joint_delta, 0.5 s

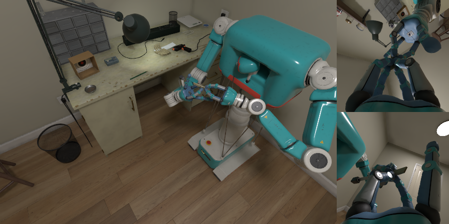R joints 30 1 -11 77 142 -87 21, 409 -40 980, -32 64 70, 84 53 -10, 0, tips 0 -3 121, 85 0 117, 0 7 122, -82 0 119. L joints 39 40 -49 134 6 -28 52, 399 -14 991, 48 -87 6, -4 -9 -99, 3, tips 0 8 122, 5 0 122, 0 -9 123, -5 0 123. Torso joints 355. Camera 881 372 1540, -37 -52 -77, -82 57 1

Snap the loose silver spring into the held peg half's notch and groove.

R331432524697383702325500t500516489i496500502m500472477r498500498 L500499501501499500500497t502468471i463500460m502542445r540500450
